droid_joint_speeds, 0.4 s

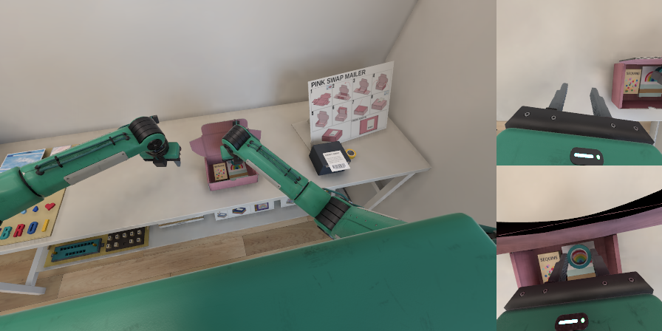R joints 30 9 -40 85 13 -88 38, 639 -73 853, 33 -1 -94, 0 -100 1, 44. L joints 63 38 -82 99 55 -77 53, 614 168 931, 24 -1 -97, -17 -99 -4, 45. Torso joints 767. Base. Head -12 55. Camera 127 -13 1547, 56 -12 -82, -21 -98 0

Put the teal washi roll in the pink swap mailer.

[-0.03, -0.01, -0.01, -0.09, -0.02, 0.11, -0.01, 0.69, 0.00, 0.00, 0.00, 0.00, 0.00, 0.00, 0.00, 0.59, 0.000, 0.000, 0.000, 0.000, 0.00, 0.00]
